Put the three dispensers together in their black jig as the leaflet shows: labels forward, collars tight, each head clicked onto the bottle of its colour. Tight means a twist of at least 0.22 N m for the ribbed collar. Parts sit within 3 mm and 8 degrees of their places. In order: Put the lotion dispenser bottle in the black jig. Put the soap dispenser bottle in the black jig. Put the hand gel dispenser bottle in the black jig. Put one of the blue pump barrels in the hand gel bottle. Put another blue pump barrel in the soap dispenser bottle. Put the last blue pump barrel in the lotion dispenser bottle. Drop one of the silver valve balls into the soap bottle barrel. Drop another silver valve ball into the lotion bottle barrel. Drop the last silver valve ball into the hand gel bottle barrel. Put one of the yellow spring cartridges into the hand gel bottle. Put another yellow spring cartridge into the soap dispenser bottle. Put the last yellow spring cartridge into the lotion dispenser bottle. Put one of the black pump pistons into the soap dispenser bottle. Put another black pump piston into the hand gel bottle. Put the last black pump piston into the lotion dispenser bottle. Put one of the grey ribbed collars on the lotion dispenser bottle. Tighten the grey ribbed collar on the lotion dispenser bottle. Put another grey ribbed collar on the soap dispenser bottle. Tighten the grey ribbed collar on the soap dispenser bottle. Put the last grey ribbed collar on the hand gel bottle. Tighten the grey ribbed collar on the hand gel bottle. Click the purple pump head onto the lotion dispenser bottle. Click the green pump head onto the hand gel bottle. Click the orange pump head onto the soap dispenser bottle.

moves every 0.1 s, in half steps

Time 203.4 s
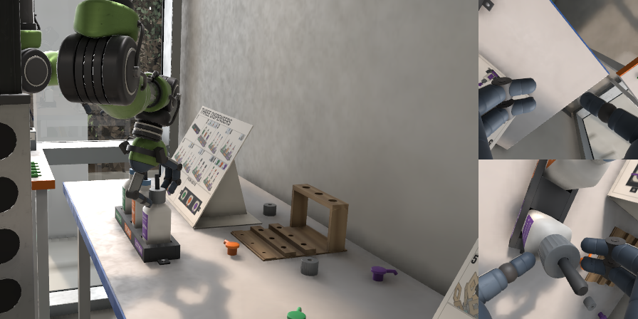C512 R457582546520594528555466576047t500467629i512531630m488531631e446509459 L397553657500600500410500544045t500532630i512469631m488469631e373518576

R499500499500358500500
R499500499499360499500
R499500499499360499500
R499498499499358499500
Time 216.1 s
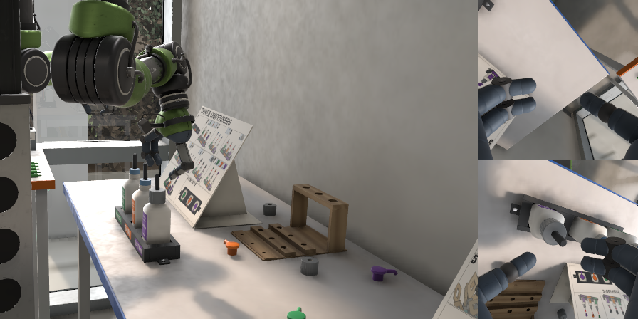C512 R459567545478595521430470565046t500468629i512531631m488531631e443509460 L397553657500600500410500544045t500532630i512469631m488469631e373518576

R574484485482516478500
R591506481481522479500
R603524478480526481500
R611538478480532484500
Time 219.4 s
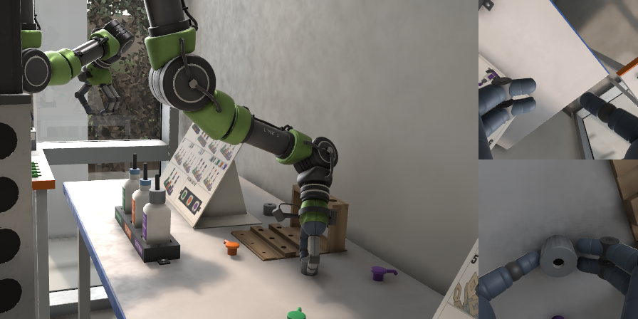C512 R540611527500600504505495600037t500473630i512526631m488526631e471515508 L397553657500600500410500544045t500532630i512469631m488469631e373518576

R499500499t500505500i500495500m500495500
Ri500495500m500495500
Rt500503498i500498499m500498499
Rt500507496i500496498m500496498
Rt500511494i500493496m500493496
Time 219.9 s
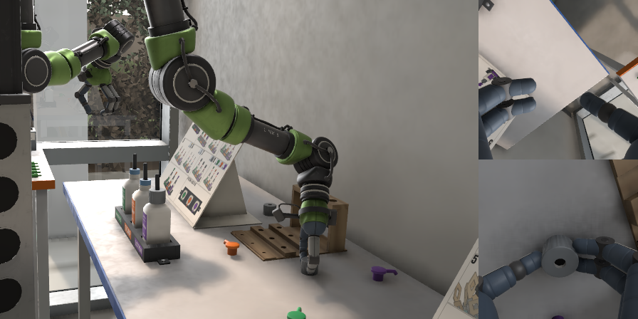C512 R540611527500600505505495600028t500477629i512523631m488522631e471515508 L397553657500600500410500544045t500532630i512469631m488469631e373518576

Rt500511494m500492496
R499492499i500492497
R497480500t500510496
R486470503501510499500
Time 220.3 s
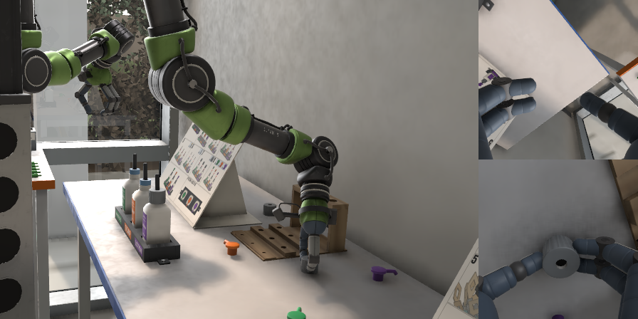C512 R540611527500600505505495600027t500478628i512523630m488522631e470515508 L397553657500600500410500544045t500532630i512469631m488469631e373518576

R468464508503524497500
R442460515504542496500
R422458523507556493500
R402456529510566493500
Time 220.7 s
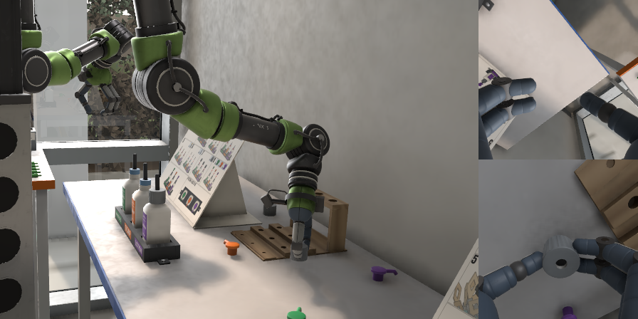C512 R532604529505600506525493596027t500478628i512523630m488522631e462517505 L397553657500600500410500544045t500532630i512469631m488469631e373518576

R391456535514572491500
R385456538517574491500
R383456541517576491500
R383454544520576494500
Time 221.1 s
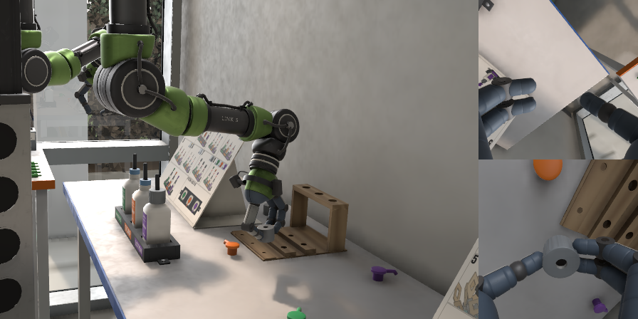C512 R514596536515598510562483576027t500478628i512523630m488522631e447518496 L397553657500600500410500544045t500532630i512469631m488469631e373518576

R384450545518578498500
R390446548519578504500
R394442549516578509500
R400438552510576515500
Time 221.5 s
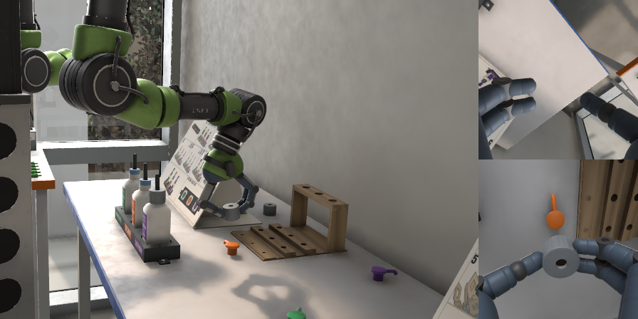C512 R495587544521597511589476539027t500478628i512523630m488522631e437516486 L397553657500600500410500544045t500532630i512469631m488469631e373518576

R403432551506572522500
R404430550502564524500
R401430547498554526500
R400434546495544523500
